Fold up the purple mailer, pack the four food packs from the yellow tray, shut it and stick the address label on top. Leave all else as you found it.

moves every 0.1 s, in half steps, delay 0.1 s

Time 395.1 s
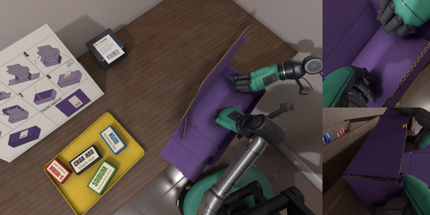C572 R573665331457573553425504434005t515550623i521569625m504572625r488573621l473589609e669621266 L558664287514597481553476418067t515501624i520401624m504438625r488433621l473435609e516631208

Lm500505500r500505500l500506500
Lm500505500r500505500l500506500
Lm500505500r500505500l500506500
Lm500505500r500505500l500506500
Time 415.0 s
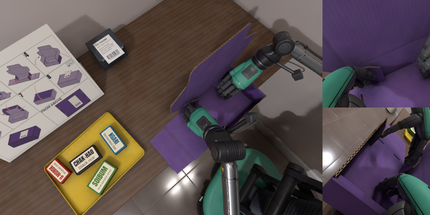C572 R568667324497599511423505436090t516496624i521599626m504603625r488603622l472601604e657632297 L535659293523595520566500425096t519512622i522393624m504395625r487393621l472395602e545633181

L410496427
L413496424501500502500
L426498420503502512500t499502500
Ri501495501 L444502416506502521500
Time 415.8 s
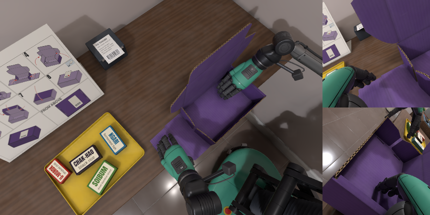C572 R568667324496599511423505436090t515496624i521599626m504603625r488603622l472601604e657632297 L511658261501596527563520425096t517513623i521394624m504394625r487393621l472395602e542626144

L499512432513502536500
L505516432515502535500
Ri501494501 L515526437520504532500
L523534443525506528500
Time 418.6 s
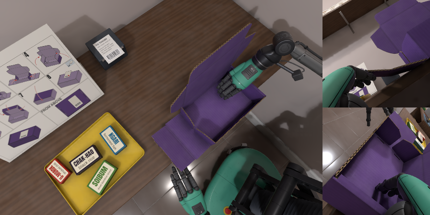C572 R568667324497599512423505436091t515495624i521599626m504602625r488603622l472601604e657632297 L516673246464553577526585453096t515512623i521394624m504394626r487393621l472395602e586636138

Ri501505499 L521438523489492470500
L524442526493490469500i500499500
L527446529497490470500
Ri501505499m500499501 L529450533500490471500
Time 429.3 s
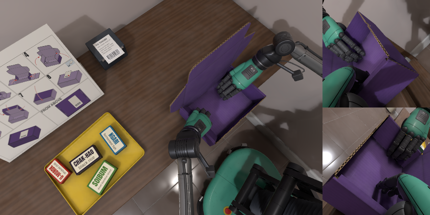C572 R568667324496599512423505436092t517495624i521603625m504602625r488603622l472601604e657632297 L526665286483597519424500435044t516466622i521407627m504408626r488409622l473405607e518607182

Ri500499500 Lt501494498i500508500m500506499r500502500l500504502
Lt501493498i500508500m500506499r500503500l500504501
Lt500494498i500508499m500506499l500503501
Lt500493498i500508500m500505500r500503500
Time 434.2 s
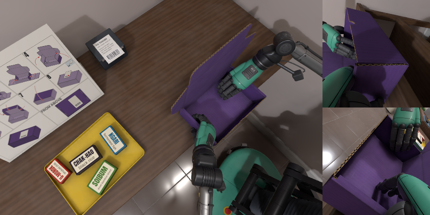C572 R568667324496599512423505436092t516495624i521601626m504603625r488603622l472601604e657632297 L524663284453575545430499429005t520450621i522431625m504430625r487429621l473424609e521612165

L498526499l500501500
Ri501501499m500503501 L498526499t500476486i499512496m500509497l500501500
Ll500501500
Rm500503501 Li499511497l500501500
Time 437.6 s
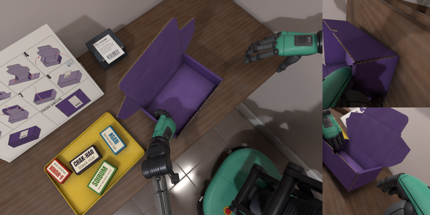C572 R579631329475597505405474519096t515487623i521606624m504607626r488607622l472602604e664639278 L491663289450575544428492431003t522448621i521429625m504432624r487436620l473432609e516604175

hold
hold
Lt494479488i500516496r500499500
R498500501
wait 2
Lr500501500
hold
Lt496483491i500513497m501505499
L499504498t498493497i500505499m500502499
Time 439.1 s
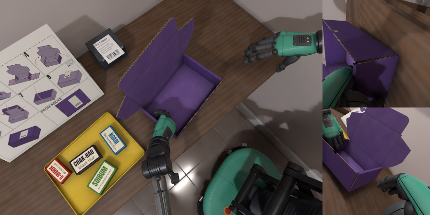C572 R579631329475597505405474519096t515487623i521606624m504607626r488607622l472602604e664639278 L491663289450575544428492431009t522452622i521426625m504430625r487432621l473430609e516604175

L513460486t495524501i500489500m500490500r500490500l500490500
L523426470t494532501m500489500r500491500
L524408462499496496500t496522501m500494500l500496500
L518414461497490488500t498509501i500500501m500500501r500499500l500501500e485458455
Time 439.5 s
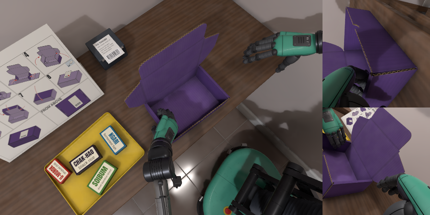C572 R579631328475597505405474519096t515487623i521606624m504607626r488607622l472602604e664639278 L494653285449574544428492431045t517478624i521416625m504419625r487422621l473420609e514599167

L505436467492482481500t499501501i500503501m500503501r500502500
L491460476491476476500i500504500m500504500r500503500
L482478482490474472500i500504500m500504500
L479484485490472472500i500504500
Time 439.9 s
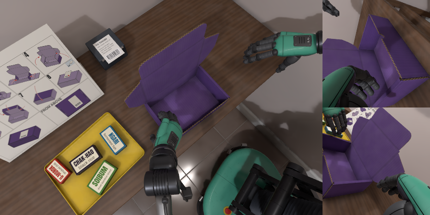C572 R579631328475597505405474519096t515487623i521606624m504607626r488607622l472602604e664638278 L495642279453581536435496424047t515482625i521418626m504421626r487423621l473421609e512594163

L479486485488472472500i500504500
L479488485488474474500i500504500
L479488485490474474500
L477490486490474474500
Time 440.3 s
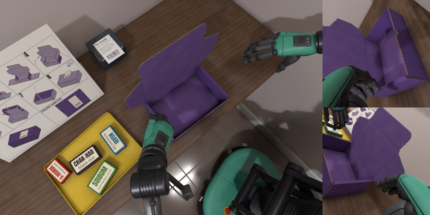C572 R579631328475597505405474519096t515487623i521606624m504607626r488607622l472602604e664639278 L491640275466592520452502412043t515482625i521424625m504424626r487424621l473421609e511592164

L477488486490474474500
L477488486488474474500
L477488484488472474500
L477490484488472474500
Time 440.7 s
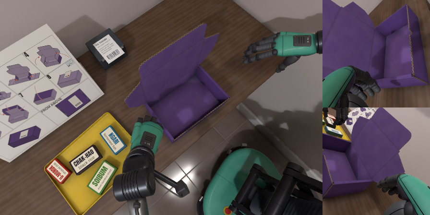C572 R579631328475597505405474519096t515487623i521606624m504607626r488607622l472602604e664639278 L487638272480597510467503406043t515482625i521424625m504424626r487424621l473421609e511591166

L478490483490472474500
L479490485490474474500
L486494489493484483500
hold
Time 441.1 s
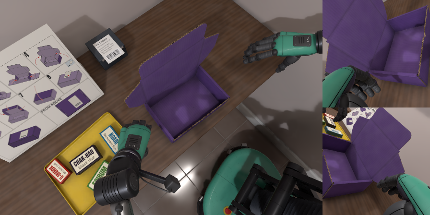C572 R579631328475597505405474519096t515487623i521606624m504607626r488607622l472602604e664638278 L483636268499600500488500401043t515482625i521424625m504424626r487424621l473421609e510589168

hold
L500498500500500500500
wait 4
L503498497
hold
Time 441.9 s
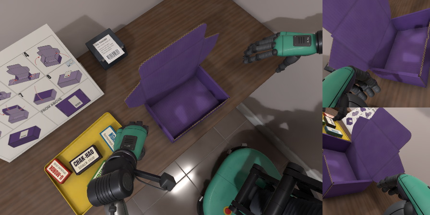C572 R579631328475597505405474519096t515487623i521606624m504607626r488607622l472602604e664638278 L483636268500600499489499401043t515482625i521424625m504424626r487424621l473421609e510589168

hold
L500500500
hold
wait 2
Le505518503
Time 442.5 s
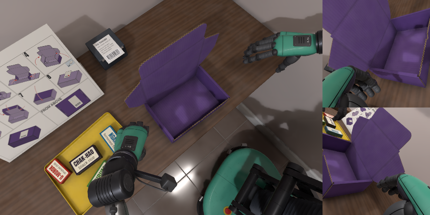C572 R579631328475597505405474519096t515487623i521606624m504607626r488607622l472602604e664638278 L483635268500600499489499401043t515482625i521424625m504424626r487424621l473421609e510589168

Le512538507
L502500501e518552511
Le519552515
Le522552519
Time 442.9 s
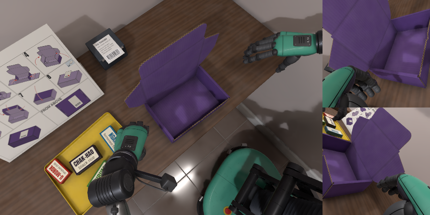C572 R579631328475597505405474519096t515487623i521606624m504607626r488607622l472602604e664639278 L483635268500600500489500401043t515482625i521424625m504424626r487424621l473421609e513598170

L500500500e525550522
Le526548526
Le529548529
Le530546533
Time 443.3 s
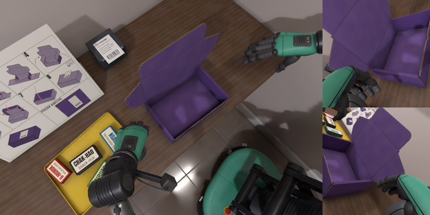C572 R579631328475597505405474519096t515487623i521606624m504607626r488607622l472602604e664639278 L483635268500600500489500401043t515482625i521424625m504424626r487424621l473421609e518608175

hold
Le512514511
hold
hold
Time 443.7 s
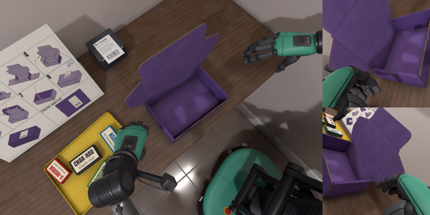C572 R579631328475597505405474519096t515487623i521606624m504607626r488607622l472602604e664639278 L483635268500600500489500401043t515482625i521424625m504424626r487424621l473421609e521612178

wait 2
R498500501 L499500498 B500501499
L501500496500498500500 B500502497
R496498501500498500500 L500500494 B500503495
R494498502 L500498492500498500500 B501504494
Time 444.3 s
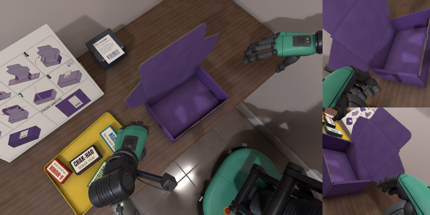C572 R579631328475597505405474519096t515487623i521606624m504607626r488607622l472602604e664638278 L483636268500600499489499401043t515482625i521424625m504424626r487424621l473421609e521612177

R493500504500496500500 L500498492500496500500 B501506492
R491500505500496500500 L502500491 B501507490
R490500503500496500500 L500500487500496500500 B500507489
R490498503500494500500 L500498485500494500500 B501508488
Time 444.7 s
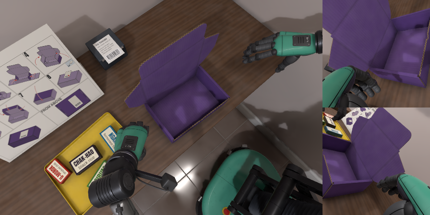C572 R578631329475597505405474519096t515487623i521606624m504607626r488607622l472602604e663638277 L483636268500600499489499401043t515482625i521424625m504424626r487424621l473421609e518613176

R489500505500494500500 L502498485500494500500 B501510486
R487500506500494500500 L502500485500494500500 B501511484
R483500505500494500500 L499502482500494500500 B501511483
R485498505500492500500 L500500479500492500500 B501512482
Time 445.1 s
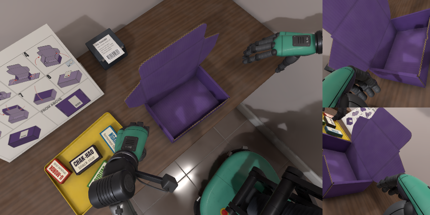C572 R578631328475597505405474519096t515487623i521606624m504607626r488607622l472602604e662638275 L483635267500600499489499401043t515482625i521424625m504424626r487424621l473421609e516614174

R485498506500492500500 L501498481500492500500 B502514480
R483498507501492502500 L500500479499492498500 B502514479
R481498506501492502500 L500500477499490498500 B502515478
R479500508500490500500 L501500477500490500500 B501515478
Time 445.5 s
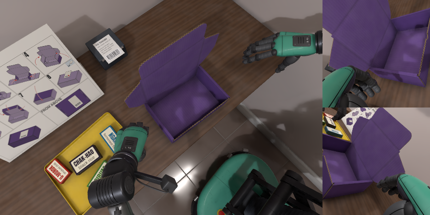C572 R578631328474597505405474519096t515487623i521606624m504607626r488607622l472602604e660637272 L483636267500600499490499401043t515482625i521424625m504424626r487424621l473421609e509615172

R481500508500490500500 L503498474500490500500 B502516477
R481498508500490500500 L500500473500490500500 B502516476
R479500508500490500500 L501500475500490500500 B502517475
R478500509502490499500 L499500475500490500500 B502518474
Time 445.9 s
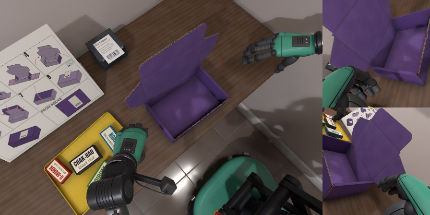C572 R578631328475597504405474518096t515487623i521606624m504607626r488607622l472602604e657635269 L483635266500600500490500400043t515482625i521424625m504424626r487424621l473421609e503616169

R479500508500490500500 L500498473500490500500 B502518474
R478498509500490500500 L502500472500490500500 B502518473
R478498509500490500500 L502500472499490498500 B502518474
R479500508501490502500 L503500474499490498500 B502518473
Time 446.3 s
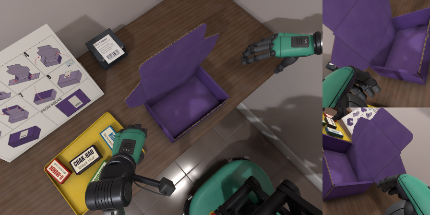C572 R577631328475597505405475518096t515487623i521606624m504607626r488607622l472602604e654634266 L482635266500600500490500400043t515482625i521424625m504424626r487424621l473421609e495617166

R478500509501490502500 L500500473500488500500 B502518473
R478498509500488500500 L502500472500488500500 B502518473
R478498511500488500500 L502500472498490501500 B502518474
R478498511500490500500 L500500473498490501500 B502518474
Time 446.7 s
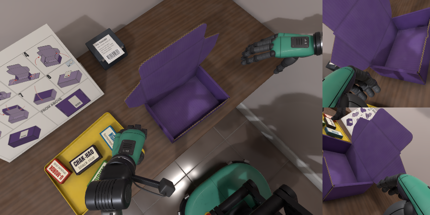C572 R577631327475597505405474518096t515487623i521606624m504607626r488607622l472602604e651633263 L482635266500600500491500400043t515482625i521424625m504424626r487424621l473421609e490617165

R479500508500490500500 L501498475500490500500 B502517474
R479500508500490500500 L501500475499490498500 B502517475
R479500508500490500500 L501498475500490500500 B502517476
R481500508501492502500 L501498475500490500500 B502517476
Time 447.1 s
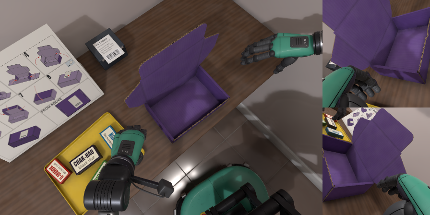C572 R576631327475597504405475518096t515487623i521606624m504607626r488607622l472602604e646630260 L481635265500600500490500400043t515482625i521424625m504424626r487424621l473421609e480617163

R479498506501492502500 L501500475500490500500 B502515477
R481498506500492500500 L501500477498492501500 B501515478
R484498509500492500500 L503500480498492501500 B501514479
R485500506500492500500 L503500480500492500500 B501514480
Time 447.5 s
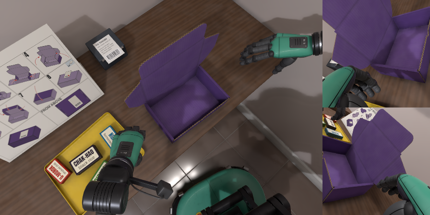C572 R576631327475597504405474518096t515487623i521606624m504607626r488607622l472602604e643629257 L481635265500600500490500400043t515482625i521424625m504424626r487424621l473421609e473616163

R485500506500492500500 L500500479500492500500 B502513481
R485500506500492500500 L501498483500492500500 B502512482
R487498504502494499500 L501500483499494498500 B501511484
R489500505500494500500 L502500485499494498500 B501510486
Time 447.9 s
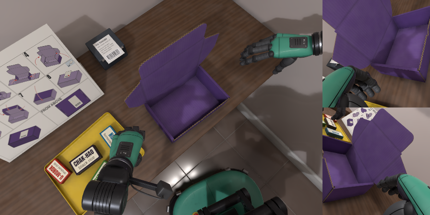C572 R575631327475597504405474518096t515487623i521606624m504607626r488607622l472602604e640627255 L481635265500600500491500400043t515482625i521424625m504424626r487424621l473421609e468616162

R490498503 L502498485500496500500 B501509487
R490498503501496502500 L500498487500496500500 B501508488
R491502505500496500500 L500500492498496501500 B500507489
R493500504500496500500 L500500492498496501500 B501506491
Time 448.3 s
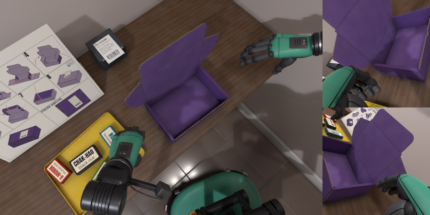C572 R575631327474597505405474518096t515487623i521606624m504607626r488607622l472602604e638626253 L480635265500600500491500400043t515482625i521424625m504424626r487424621l473421609e464616163

R494498502500496500500 L502500493 B501504493
L501500496500498500500 B500504495
R498500501 L501498498 B500502496
L501498496
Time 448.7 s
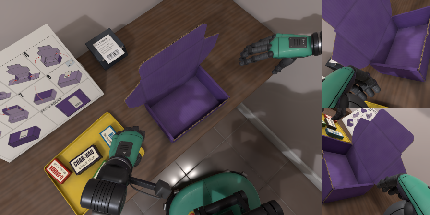C572 R575631327475597504405474518096t515487623i521606624m504607626r488607622l472602604e637626253 L480636265500600499491499400043t515482625i521424625m504424626r487424621l473421609e462616163

hold
hold
hold
hold
